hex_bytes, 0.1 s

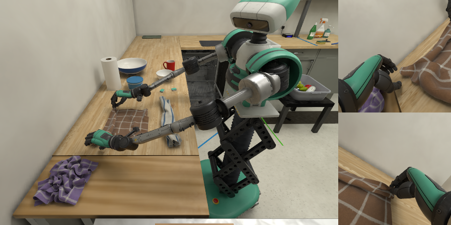R -350 604 949, -61 79 -10, -79 -61 1, 0, tips 13 41 125, 22 49 125, 4 51 127, -12 47 121, -28 49 109. L -349 608 617, -58 78 22, 71 62 -33, 35, tips 15 -22 124, 21 -72 126, 4 -72 125, -12 -72 122, -28 -75 109. Base. Camera 1557, -1 57 82, 100 1 0

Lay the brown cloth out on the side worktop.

800800800800800800FFF8008008008008008008008008008008008008008008007FD7E47827C27EF7E5A38800800800800800800800800800800800800800800800800800800
